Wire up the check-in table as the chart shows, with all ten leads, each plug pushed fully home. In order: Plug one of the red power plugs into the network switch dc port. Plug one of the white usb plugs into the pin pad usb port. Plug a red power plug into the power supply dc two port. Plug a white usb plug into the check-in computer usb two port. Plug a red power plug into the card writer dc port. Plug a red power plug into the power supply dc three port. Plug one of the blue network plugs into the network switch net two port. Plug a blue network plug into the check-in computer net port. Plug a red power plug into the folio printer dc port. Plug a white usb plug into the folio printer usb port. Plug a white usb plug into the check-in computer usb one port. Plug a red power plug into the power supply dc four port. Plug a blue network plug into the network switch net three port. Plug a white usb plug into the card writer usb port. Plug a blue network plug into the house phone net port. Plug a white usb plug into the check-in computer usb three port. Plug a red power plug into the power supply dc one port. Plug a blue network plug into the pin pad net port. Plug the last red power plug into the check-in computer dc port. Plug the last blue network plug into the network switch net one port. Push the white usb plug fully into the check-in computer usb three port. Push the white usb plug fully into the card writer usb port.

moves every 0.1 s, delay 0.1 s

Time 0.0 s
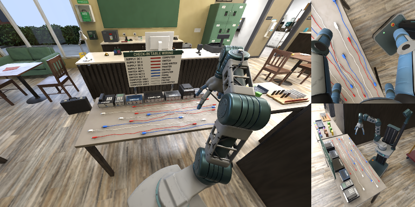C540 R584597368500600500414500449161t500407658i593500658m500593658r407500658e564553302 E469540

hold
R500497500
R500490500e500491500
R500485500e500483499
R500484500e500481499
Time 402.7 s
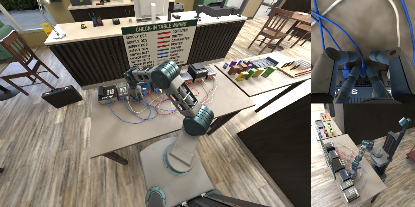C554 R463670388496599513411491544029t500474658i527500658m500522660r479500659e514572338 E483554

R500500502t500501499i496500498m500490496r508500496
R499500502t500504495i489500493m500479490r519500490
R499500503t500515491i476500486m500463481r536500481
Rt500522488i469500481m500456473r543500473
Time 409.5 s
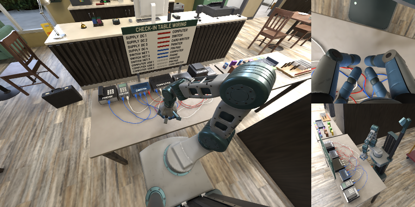C554 R525661344500600499404500528020t500479655i517500653m500518654r483500653e561548300 E483554

R517502561501509500500
R517502562501509499500
R516502562501509499500
R515502560501509500500
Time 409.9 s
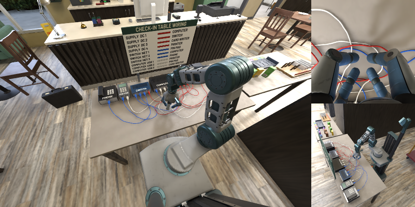C554 R532661370500600499409501540031t500475658i525500657m500525657r475500657e557553316 E483554

R515502558501508500500m500501500
R514502554
R512503550501502500500
R508503545
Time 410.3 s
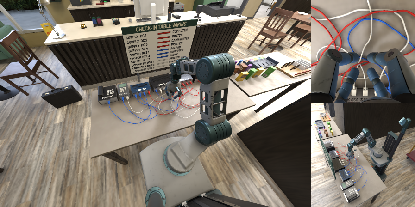C554 R538662390500600499411500546032t500475658i525500657m500525657r475500657e556559332 E483554

R504504541
R497507535
R493510528
R493513519
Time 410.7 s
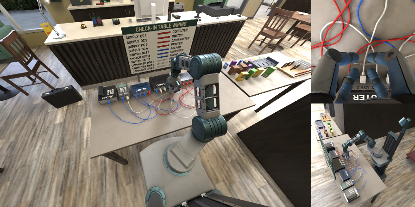C554 R538666406500600499411500546032t500475658i525500657m500525657r475500657e553566344 E483554

R496516511e497513510
R498515505
R499511502
R499506501
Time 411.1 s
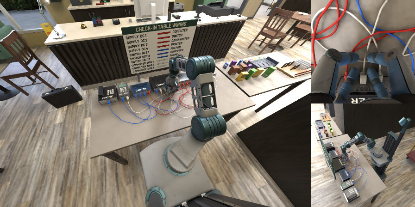C554 R537671408500600499411500546032t500475658i525500657m500525657r475500657e552570348 E483554

hold
hold
hold
Rm500494501r506500501
hold
